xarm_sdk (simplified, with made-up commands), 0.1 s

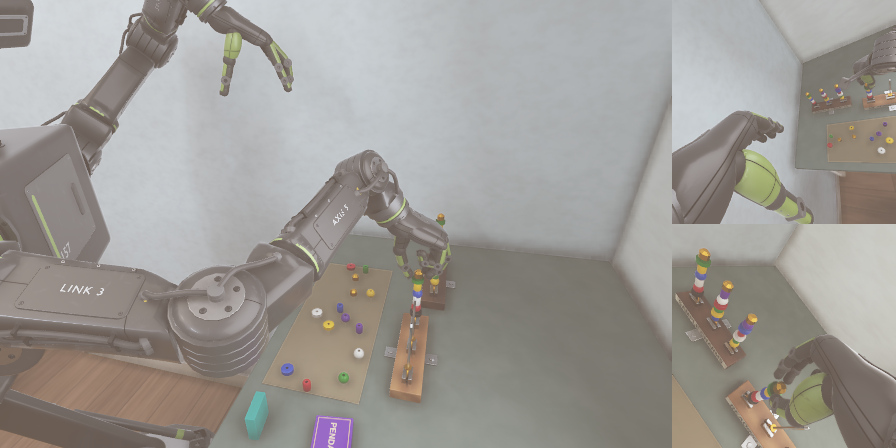R 658 -109 142, 0 0 -100, 99 -10 0, 19, tips 15 31 123, 23 64 125, 6 65 125, -10 40 65, -21 39 59. L 425 142 438, 0 0 -100, -100 0 0, 96, tips 15 12 123, 21 -106 124, 4 -106 125, -13 -107 122, -28 -104 102. Base. Camera 393 -632 544, 19 86 -47, 97 -24 -4
right.set_servo_cartesian([658.5, -108.9, 141.9, 179.9, 0.2, 84.0])
right.set_gripper_position(168)
right.move_thumb(15.4, 30.6, 123.5)
right.move_index(23.3, 63.9, 125.2)
right.move_middle(6.3, 65.2, 124.5)
right.move_ring(-10.0, 40.0, 65.3)
right.move_little(-21.2, 39.2, 59.0)
left.set_servo_cartesian([425.1, 142.1, 438.1, 179.9, 0.0, -89.9])
left.set_gripper_position(850)
left.move_thumb(15.0, 12.0, 123.1)
left.move_index(21.1, -105.6, 124.2)
left.move_middle(4.0, -106.2, 125.3)
left.move_ring(-12.6, -106.9, 121.5)
left.move_little(-28.2, -104.4, 102.2)
base.move(0.0, 0.0, 0.0)

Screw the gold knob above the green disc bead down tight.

right.set_servo_cartesian([657.7, -110.2, 141.7, 180.1, 0.4, 96.6])
right.set_gripper_position(99)
right.move_thumb(15.6, 33.6, 122.2)
right.move_index(23.2, 61.6, 124.1)
right.move_middle(6.3, 63.7, 123.4)
right.move_ring(-10.3, 40.3, 65.6)
right.move_little(-21.0, 39.2, 58.9)
left.set_servo_cartesian([425.1, 142.0, 438.1, 179.9, -0.1, -89.9])
